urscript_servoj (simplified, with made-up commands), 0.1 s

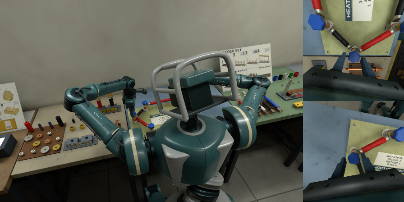R joints 100 54 -90 121 -81 95 -135, 382 -201 96, 1 -1 -100, -37 93 -1, 45. L joints 125 39 -123 107 113 -75 133, 439 180 100, 0 0 -100, -97 24 0, 45. Torso joints 269. Base. Camera -394 220 822, 77 -15 -62, -23 -97 -6
right: servoj([1.7432, 0.9369, -1.5633, 2.1037, -1.4170, 1.6510, -2.3500])
right: rq_move(150)
left: servoj([2.1821, 0.6837, -2.1484, 1.8596, 1.9806, -1.3027, 2.3167])
left: rq_move(152)
set_torso([0.269])
set_base([0.000, 0.000, 0.0000])

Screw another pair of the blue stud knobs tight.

right: servoj([1.7423, 0.9381, -1.5640, 2.1042, -1.4183, 1.6499, -2.3492])
left: servoj([2.1780, 0.6835, -2.1503, 1.8616, 1.9759, -1.2992, 2.3196])
set_base([0.000, 0.000, 0.0002])
